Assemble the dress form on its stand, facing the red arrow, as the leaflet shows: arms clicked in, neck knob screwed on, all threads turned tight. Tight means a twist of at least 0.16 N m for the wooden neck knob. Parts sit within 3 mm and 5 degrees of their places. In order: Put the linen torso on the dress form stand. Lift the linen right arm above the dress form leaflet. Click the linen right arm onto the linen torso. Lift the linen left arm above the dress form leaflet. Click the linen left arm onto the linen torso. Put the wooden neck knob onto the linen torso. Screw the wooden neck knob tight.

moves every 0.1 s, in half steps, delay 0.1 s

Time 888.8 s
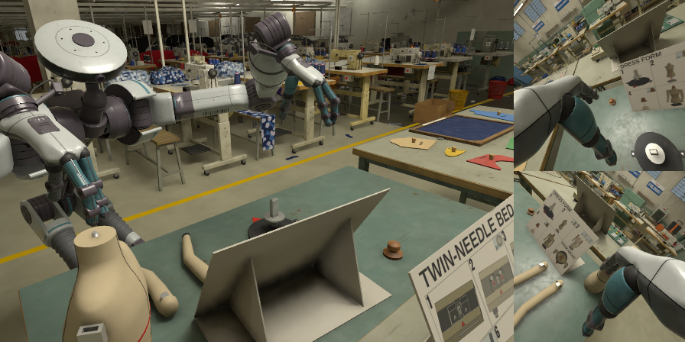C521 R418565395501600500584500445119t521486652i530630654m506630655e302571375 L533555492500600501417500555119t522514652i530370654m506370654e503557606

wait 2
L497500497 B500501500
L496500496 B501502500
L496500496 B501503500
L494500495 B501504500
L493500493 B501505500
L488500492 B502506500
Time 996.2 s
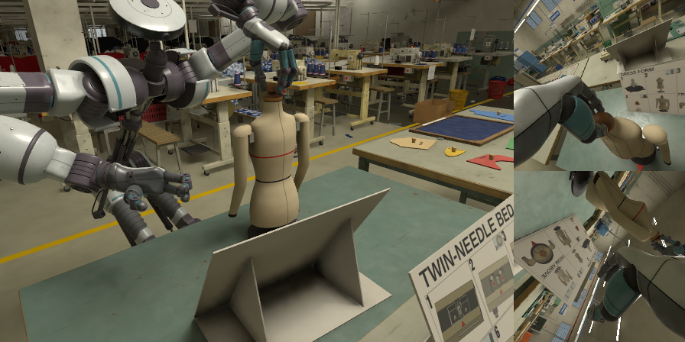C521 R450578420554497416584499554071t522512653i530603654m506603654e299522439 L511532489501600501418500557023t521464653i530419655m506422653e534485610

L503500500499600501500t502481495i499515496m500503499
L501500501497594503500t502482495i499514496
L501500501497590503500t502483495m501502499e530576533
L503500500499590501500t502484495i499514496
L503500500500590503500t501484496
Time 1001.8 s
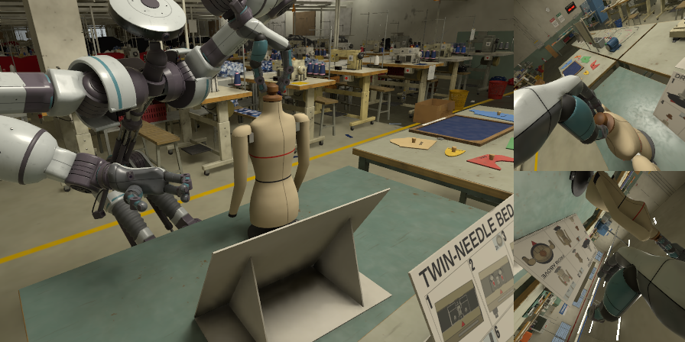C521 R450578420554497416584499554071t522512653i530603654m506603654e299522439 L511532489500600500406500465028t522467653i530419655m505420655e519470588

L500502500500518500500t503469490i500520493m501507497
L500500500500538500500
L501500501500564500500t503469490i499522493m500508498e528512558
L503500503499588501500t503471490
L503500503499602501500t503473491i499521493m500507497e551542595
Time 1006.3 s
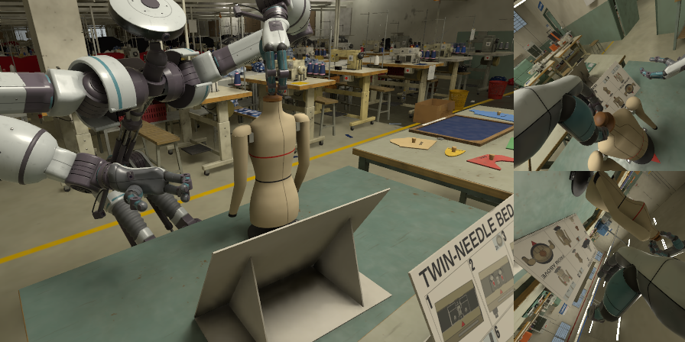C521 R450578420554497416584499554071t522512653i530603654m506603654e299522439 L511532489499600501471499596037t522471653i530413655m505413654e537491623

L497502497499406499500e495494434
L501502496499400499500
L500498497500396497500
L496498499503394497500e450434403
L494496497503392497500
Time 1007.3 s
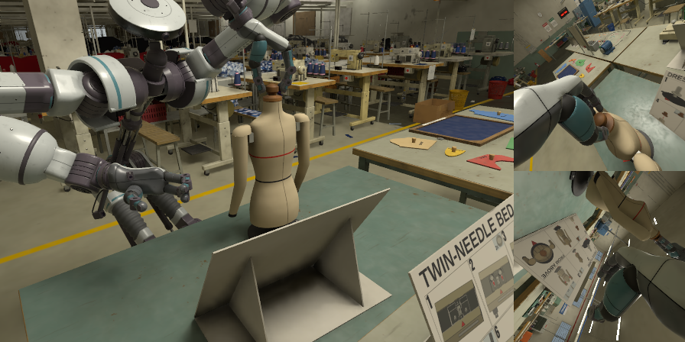C521 R450578419554497416584499554071t522512653i530603654m506603654e299522439 L511532488500600500406500465037t522471653i530413655m505413654e522474587

hold
hold
Lt499496500i500504500m501503500
Lt499495500i500506500m501505500
Lt500495500i500506500m500505500
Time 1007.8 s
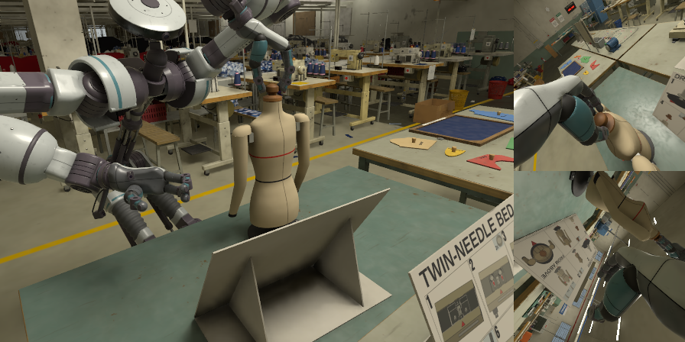C521 R450578420554497416584499554071t522512653i530603654m506603654e299522439 L511532489500600500407500464033t521469653i530415655m506415654e522474587

L501502501500502500500t500496500i500505500m500505500
L501502501500504500500t501495499i500505499m500501500
L500500500500510500500t502482495i500512496m500504498
L500500500500528500500t503470490i500519493m500507497e508500524
L500500500500550500500i499520493
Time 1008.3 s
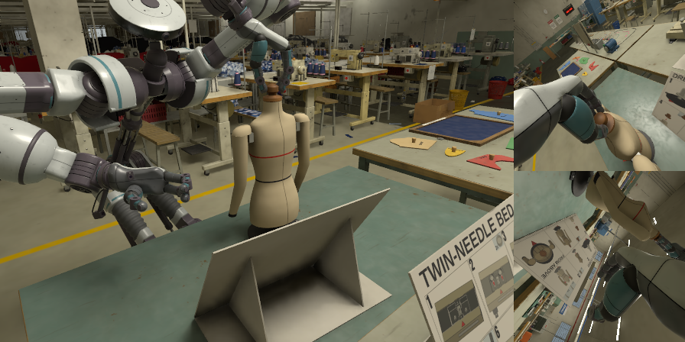C521 R450578420554497416584499554071t522512653i530603654m506603654e299522439 L511532489500600500405500470025t522465653i530419655m506421653e523474589

L501500501500576500500i499521493m500506498
L503500503500596500500e545536587
L503500503499606501500t503475492i500520494
L501500501499606501500t503476492i499519494m501505498e550562594
L503500500499604501500t503477493i499518494
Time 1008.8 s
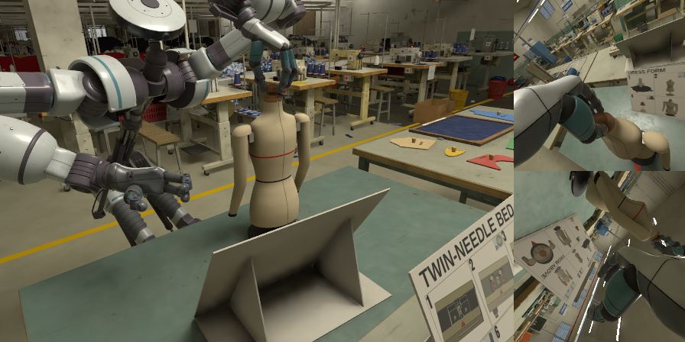C521 R450578420554497416584499554071t522512653i530603654m506603654e299522439 L511532489500600501411500546023t521464653i531419655m505422653e533484609

L503500500499600501500t502479494i499516495m500503499e542574573
L504500501499596501500t502480494m500503499
L501500501499592501500
L503500500499590504500t502481495e526574519
L503500500500588503500
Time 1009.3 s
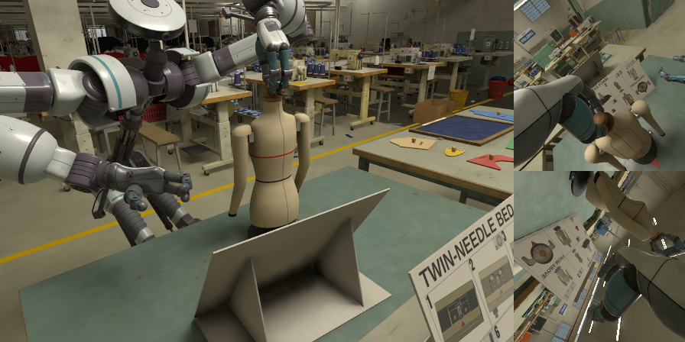C521 R450578420554497416584499554071t522512653i530603654m506603654e299522439 L511532489501600501480500598024t521464653i530419655m506422653e542503621

L503500500500590503500i499515496
L501500499500592503500t502481495
L501500499500592503500t502482495m500502499e508554440
L501502499501596501500t502483495
L500502500503604500500
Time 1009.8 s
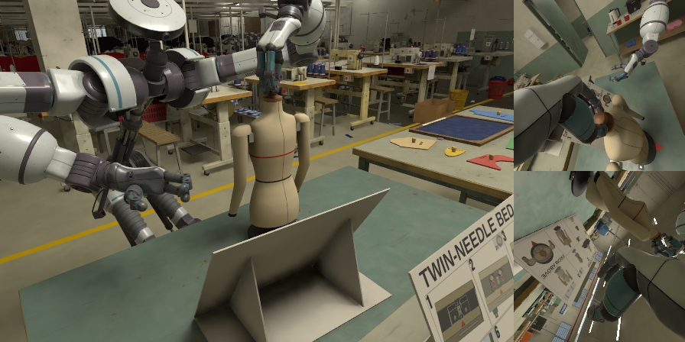C521 R450578420554497416584499554071t522512653i530603654m506603654e299522439 L511532489501600499558500581024t521464653i530419655m505422653e545519609

L499502499504608501500i499514496e486528390
L500502497504608501500i499515496
L499502499503598500500e472506394
Re501498499 L499502499503586500500t502482495e470490414
L500500500503556500500
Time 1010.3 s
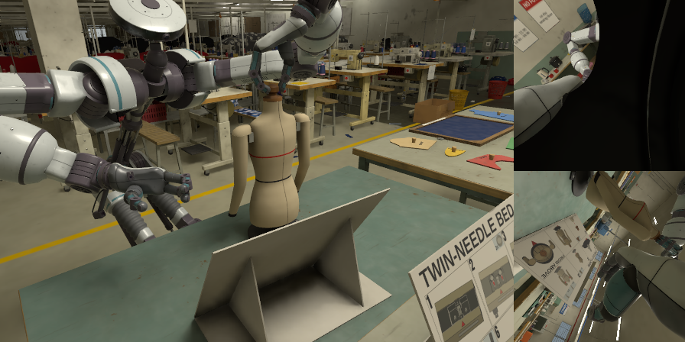C521 R450578419554497416584499554071t522512653i530603654m506603654e299522439 L511532489499600499600501502024t521464653i530419655m505422653e540523583

L500500500504524498500e489486476
hold
hold
hold
Lt502488497i500511497
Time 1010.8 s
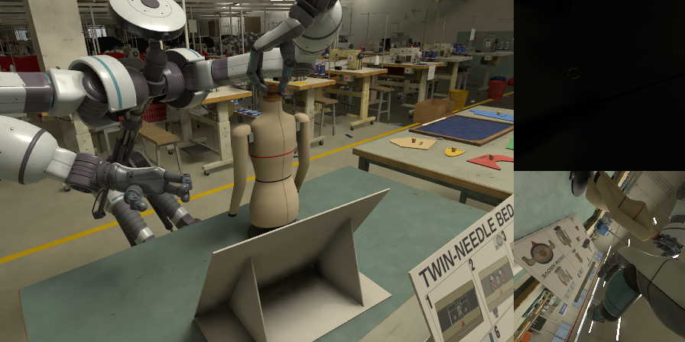C521 R450578420554497416584499554071t522512653i530603654m506603654e299522439 L511532489500600500599500485024t521464653i530418655m505422653e539521580

Lt500497499i500503499m500501500
L501502501499496499500t500501500i500499500m500499500
L501502501499490499500
L501500501500472500500i500499500m500499500
L500500500500450500500t500501500i500499500m500499500e517498550
L501500501500422500500t500503500i500497500m500496500
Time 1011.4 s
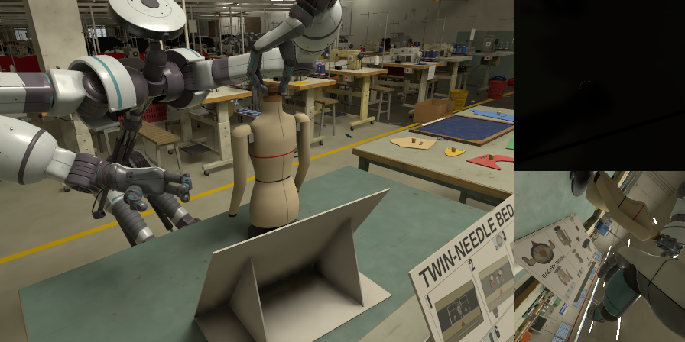C521 R450578420554497416584499554071t522512653i530603654m506603654e299522439 L511532488501600501600499505028t521467653i530416655m505420653e541521586

L500498503499402501500t501505500i500495500m500493500e526490605
L500498503496394502500t501504500m500495501
L500498503496394502500t501502500i500499499e513466614
L500498500496398502500
L499498499497404500500i500501500
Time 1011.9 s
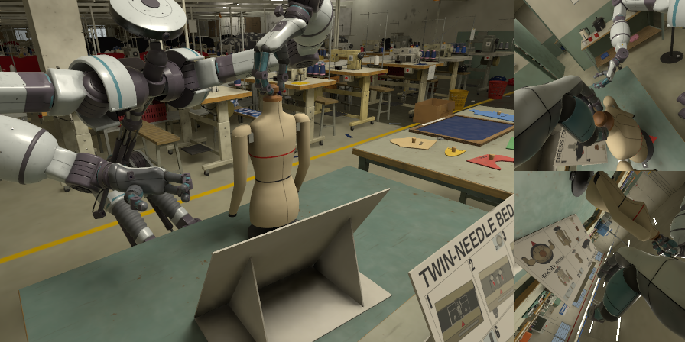C521 R450578420554497416584499554071t522512653i530603654m506603654e299522439 L511532489500600502556499583038t521471653i530413654m505414654e545514612

L499498499497408500500e488438567
L500498500497412500500
L499496501496414499500
L497498500496414499500e474428514
L499500499499414499500
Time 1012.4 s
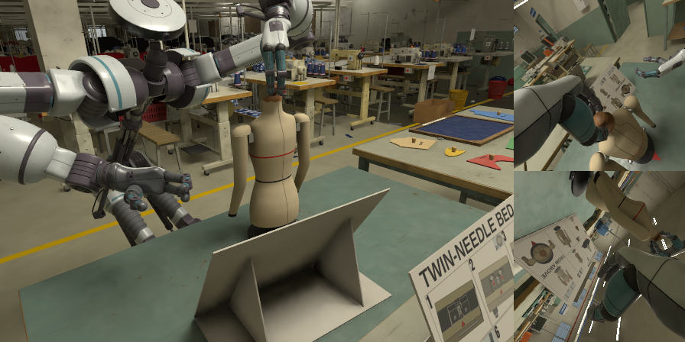C521 R450578420554497416584499554071t522512653i530603654m506603654e299522439 L511532489499600501479499598038t521471653i530413655m505414654e540497622

L499500499499410499500e473438470
L499500499499406499500
L500498497499402499500e459428435
L499498499501396499500
L499498499503392497500e443428405
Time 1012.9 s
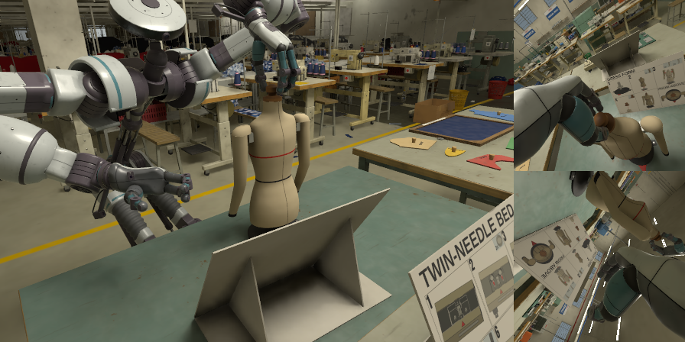C521 R450578420554497416584499554071t522512653i530603654m506603654e299522439 L511532489498600499412499547038t521471653i530413655m505414654e531480610

L499500499503392497500
L499500499503400497500e446454405
L499500499503412497500
L500498500503438497500
L500500500503470500500
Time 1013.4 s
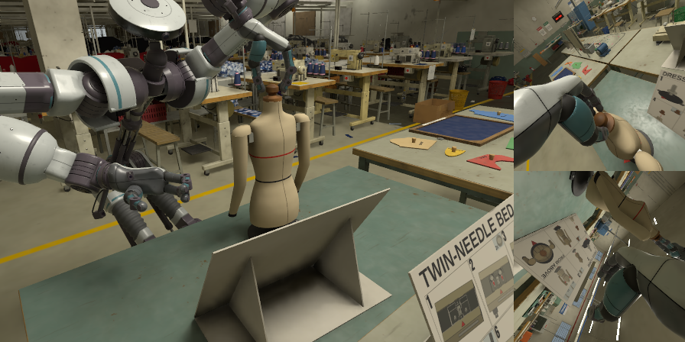C521 R450578419554497416584499554071t522512653i530603654m506603654e299522439 L511532489500600499405500468038t522471653i530413655m505414654e520471589

hold
hold
hold
L500502500t500497500i500505500m501503500
Lt500493500i500506500m501507500
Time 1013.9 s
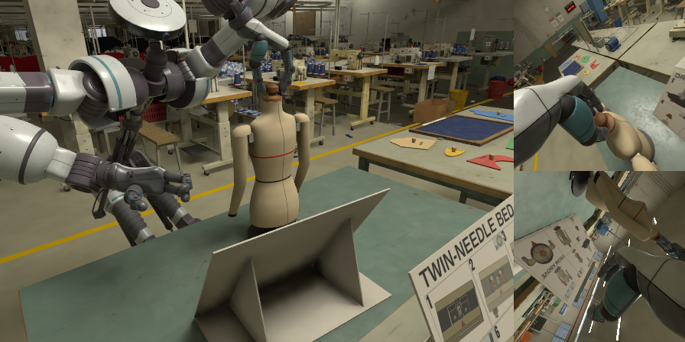C521 R450578420554497416584499554071t522512653i530603654m506603654e299522439 L511532489500600500407500464036t522471653i530414655m505414654e519471587

Lt500491500i500506500m500505500
L500500500500502500500t499500500i500506500m500505500
L500500500500504500500t500500499i500503499m499500500
L500500500500510500500t501487497i500510497m500503499
L500500500500528500500t503473492i499516494m500507497
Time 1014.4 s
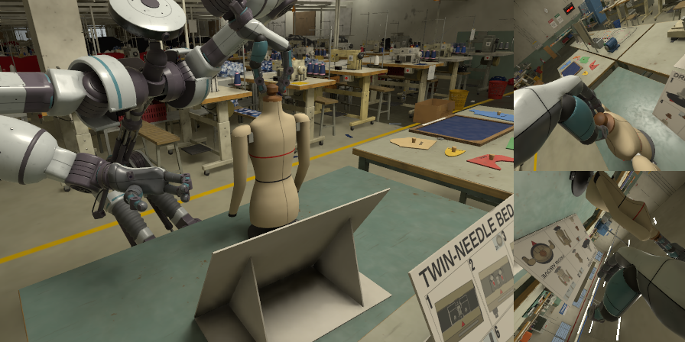C521 R450578420554497416584499554071t522512653i530603654m506603654e299522439 L511532489500600500405500467027t521467653i530419655m505421654e520471588

L500500500500548500500t504465488i499522492m501510496e519504544
L500500503499572499500i499523492
L500500503499592499500t503467488i499524492m501509497e544532586
L503498503499602501500
L504500501499602501500e551560592
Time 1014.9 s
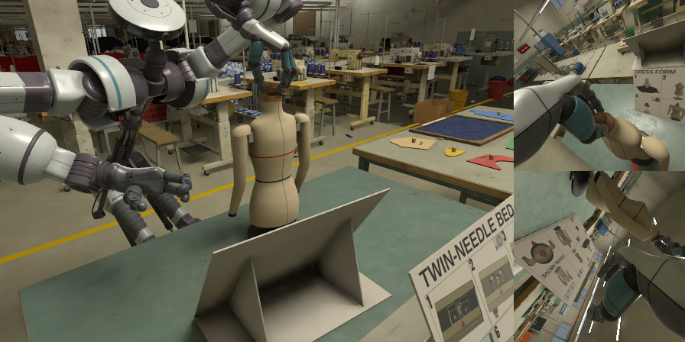C521 R450578420554497416584499554071t522512653i530603654m506603654e299522439 L510532489500600501406500535023t522464653i529419655m506422654e529477605

L504500501499602501500
L501500501499602501500t503469489i500523492e546578574
L504500501499598501500
L504500501499592501500t503471491i500521493m500508497e534578539
L503500500500590503500
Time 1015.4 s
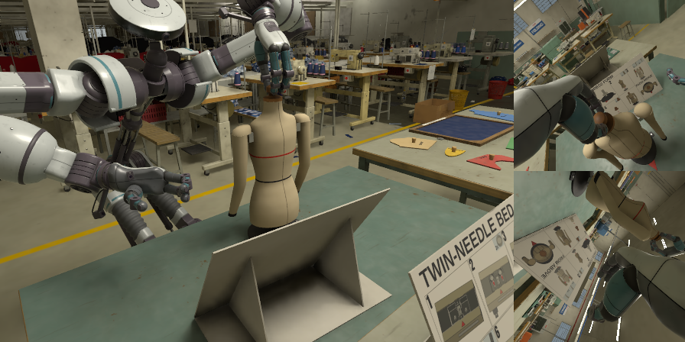C521 R450578420554497416584499554071t522512653i530603654m506603654e299522439 L511532489501600501469500595023t522465653i530419655m506423654e540496621

L503500500500588503500t502472491m501507497e526572502
L503500500500586503500t502473491i499520493
L503500500500580503500t502474491m501506497
L501500499500572503500t502475492i499519494e511548458
L500500500501566501500
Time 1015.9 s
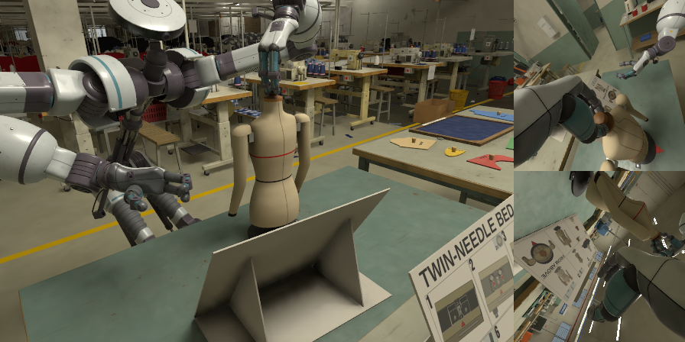C521 R450578420554497416584499554071t522512653i530603654m506603654e299522439 L511532489501600500542500591023t522465653i531419655m506423654e545512616

L500500500501562501500t502474491i499520493
L500500500501560501500e500528443
L500500500501560501500
L500500500503560500500t501472490i498522492m500507497
L497500500503552500500e492508444
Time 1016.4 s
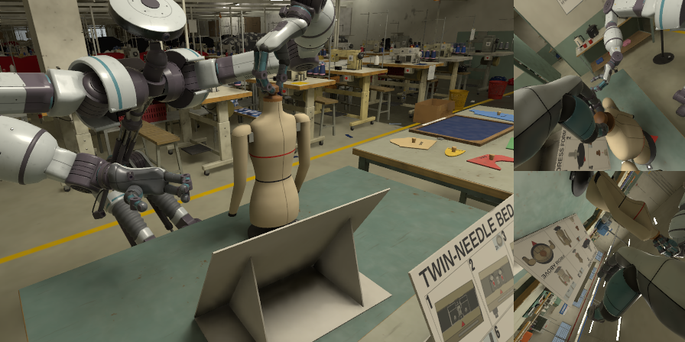C521 R450578420554497416584499554071t522512653i530603654m506603654e299522439 L511532489500600499583500555023t525464653i530418655m506423653e545520602

L497500500503534500500t499472490i499523492
L499500501501518499500i500524492
R499498501 L499498501500500500500t497471490
hold
hold
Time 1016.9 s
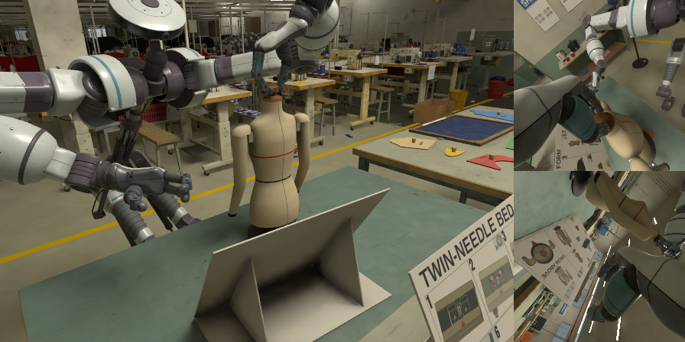C521 R450578420554497416584499554071t522512653i530603654m506603654e299521439 L511532489500600500590501544023t525464653i529418655m505424653e544521598

Lt496472490
R500500500
Lt497474491i501521493m501505498
Lt498488497i500510498m501502499
Lt500501500i499500500m499500500
Li499499500m500499500
hold
Lt500500499i500499500m500499500
Lt500501500i500498500m500498500
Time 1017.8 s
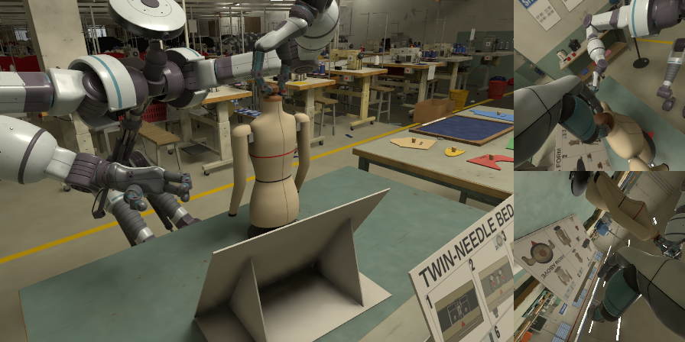C521 R450578420554497416584499554071t522512653i530603654m506603654e299521439 L511532489500600500590500544027t525466653i529416655m505422653e544521598

Lt499505500i500495499m500493500
Lt498505500i501496499m501491500
Lt497503501i501498500m501493501
Lt497501500i501500500m500497501
Li500501500m500500501
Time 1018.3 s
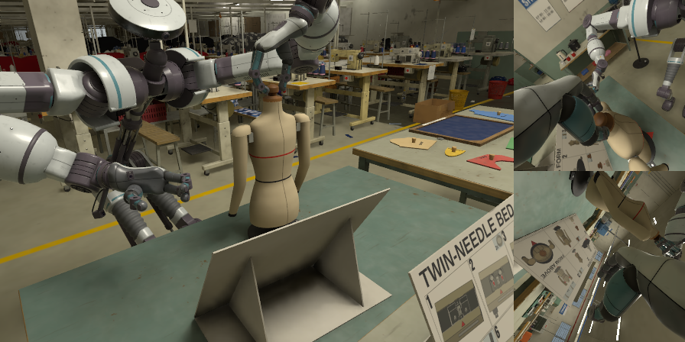C521 R450578420554497416584499554071t522512653i530603654m506603654e299521439 L511532489500600500590500544039t522471653i530412655m506412654e544521598

hold
Lt500499500
L500502500t500496500i500504500m500504500
L499502499500498500500t500492500i500507500m500505500
Lt500491500m500505500
Lt500497500i500505500m500505500
Lt500502500i500500499m500505500
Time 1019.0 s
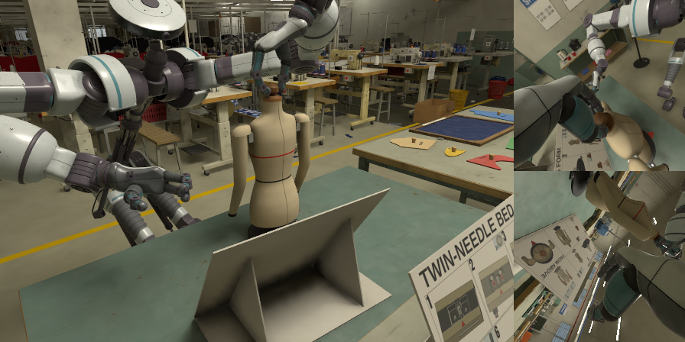C521 R450578420554497416584499554071t522512653i530603654m506603654e299521439 L511532489500600500589500545027t522466654i530417655m506419655e544521598

Lt500491498i500507498m500502499
L500502500500498500500t502477493i500515495m500505497
Lt503470490i500519494m501507496
L500500500t502476493i500516496m501506498
Lt502476492i499517495
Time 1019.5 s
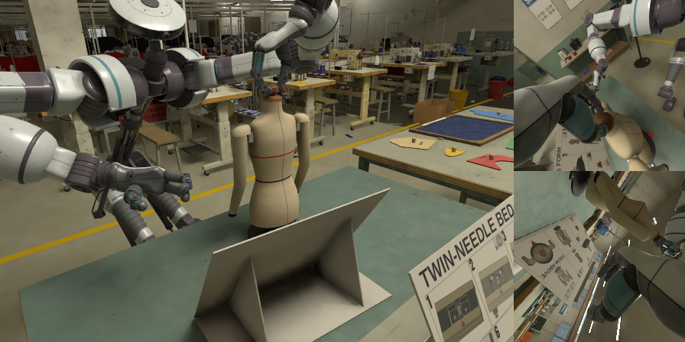C521 R450578420554497416584499554071t522512653i530603654m506603654e299521439 L511532489500600500589500546024t522464653i531419654m506421654e544521599

L499500499500498500500t503473491i499519494m500507497
L500500500500496500500t503470489i499521493m500508497
L500500500500494500500
L500500500500492500500
L500500500500492500500t504471490
L500500500500494500500
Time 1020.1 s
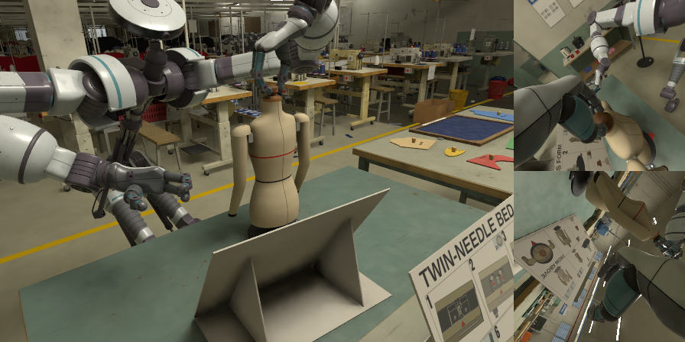C521 R450578420554497416584499554071t522512653i530603654m506603654e299521439 L511532489499600500587501550023t521463653i531419654m506421654e544521600

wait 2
Lt505473491i499519494m500507497
Lt502487497i499509498m500504499
Lt499500500i500501500m501500500
Lt500501500i500499500m500499500
Lm500499500
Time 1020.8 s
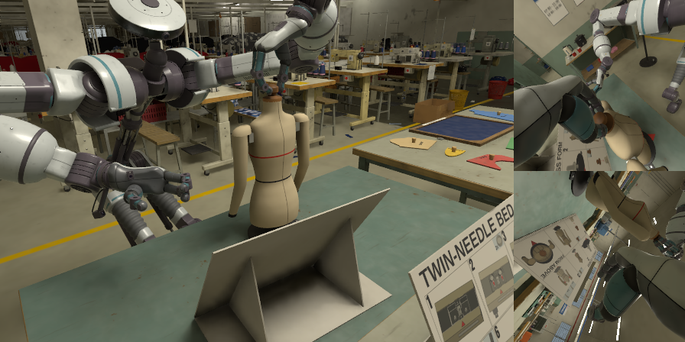C521 R450578420554497416584499554071t522512653i530603654m506603654e299521439 L511532489499600500586501552027t521466653i531418655m506420654e544521601

L501494499t500500499i500499500m500499500
L500484500500498500500i500499500m500498500
L500472500t500505500i500495500m500494500e496476502
L500462503499498499500t500510500i499491500m500491500e496474502
L505456513499492499500t501511500i499489500m500489500e498476511
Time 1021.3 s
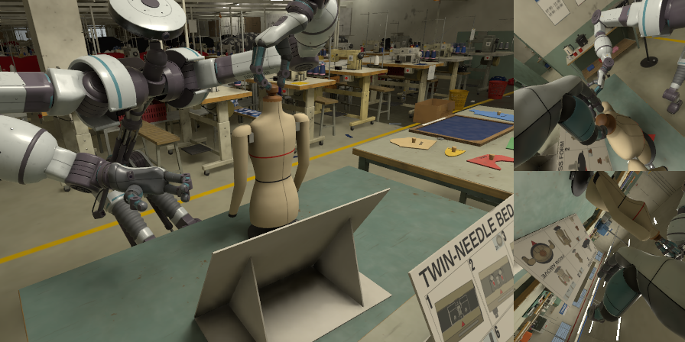C521 R450578420554497416584499554071t522512653i530603654m506603654e299521439 L511527489500600499585501553038t521471653i531412655m506414654e544517600

L512460522500484500500t501511500i499489500m500489500e500476530
L522470536501474501500t500510501i500490500m500489501
L528474547500466500500t500509501i500491500m500490501
L532484556500460500500t500506500i500495500m500493500
L535486559500456500500i500499500e502486593
